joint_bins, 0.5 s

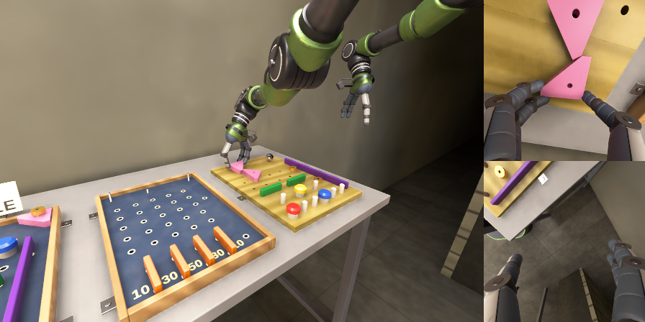R joints -14 74 3 10 -115 15, 687 -51 185, 0 0 -100, 100 0 0, 126, tips 0 -75 146, 12 74 147, -12 74 147. L joints 10 44 34 -36 -97 -55, 660 395 26, 7 6 -100, -66 75 0, 51, tips 0 34 145, 12 -38 147, -12 -30 146. Torso joints 723. Base. Camera -129 412 336, 93 -5 -36, -5 -100 0

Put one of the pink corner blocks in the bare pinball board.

128 127 130 128 127 128 255 128 128 128 128 128 128 128 128 128 148 102 201 118 106 80 74 128 128 128 128 129 127 128 126 128 128 128 128 128
